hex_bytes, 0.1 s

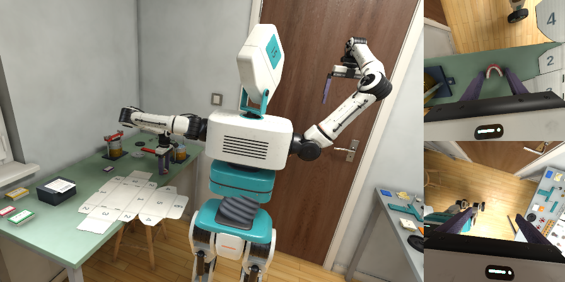R 626 208 1119, 0 100 0, 97 0 -24, 128. L -233 751 1303, 0 100 0, -33 0 -94, 62. Base. Camera 1566, 3 38 93, 100 -9 0

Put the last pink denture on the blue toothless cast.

800800800800800800000800800800800800800A14800800800
